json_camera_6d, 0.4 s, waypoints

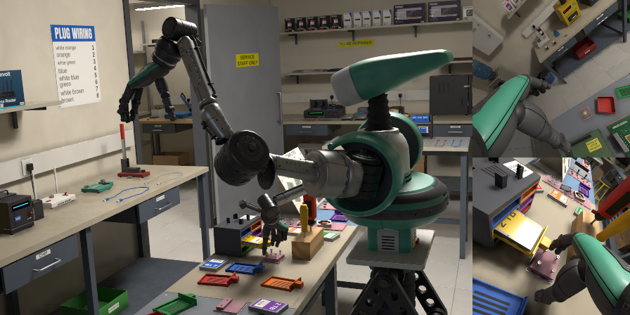R 122 327 2123, -10 96 26, 46 -18 87, 80, tips 15 -1 124, 24 94 125, 6 94 125, -10 40 66, -21 39 59. L -204 -98 1397, 6 98 18, 91 2 -41, 96, tips 15 12 123, 21 -106 124, 4 -106 125, -13 -107 122, -28 -104 102. Base. Camera 763, -6 -98 -18
{"right": {"position": [0.122, 0.327, 2.123], "rotation": [-0.883, -0.202, 0.424, 0.460, -0.185, 0.869], "gripper": 0.080, "thumb": [0.015, -0.001, 0.124], "index": [0.024, 0.094, 0.125], "middle": [0.006, 0.094, 0.125], "ring": [-0.010, 0.040, 0.066], "little": [-0.021, 0.039, 0.059]}, "left": {"position": [-0.204, -0.098, 1.397], "rotation": [0.407, -0.188, 0.894, 0.911, 0.022, -0.411], "gripper": 0.096, "thumb": [0.015, 0.012, 0.123], "index": [0.021, -0.106, 0.124], "middle": [0.004, -0.106, 0.125], "ring": [-0.013, -0.107, 0.122], "little": [-0.028, -0.104, 0.102]}, "base": [0.000, 0.000, 0.000]}

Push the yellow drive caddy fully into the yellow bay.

{"right": {"position": [0.100, 0.322, 2.134], "rotation": [-0.883, -0.201, 0.425, 0.460, -0.184, 0.869], "gripper": 0.080, "thumb": [0.015, -0.001, 0.124], "index": [0.024, 0.095, 0.125], "middle": [0.006, 0.094, 0.125], "ring": [-0.010, 0.040, 0.065], "little": [-0.021, 0.039, 0.059]}, "left": {"position": [-0.204, -0.098, 1.397], "rotation": [0.407, -0.188, 0.894, 0.911, 0.022, -0.411], "gripper": 0.096, "thumb": [0.015, 0.012, 0.123], "index": [0.021, -0.106, 0.124], "middle": [0.004, -0.106, 0.125], "ring": [-0.013, -0.107, 0.122], "little": [-0.028, -0.104, 0.102]}, "base": [0.000, 0.000, 0.000]}
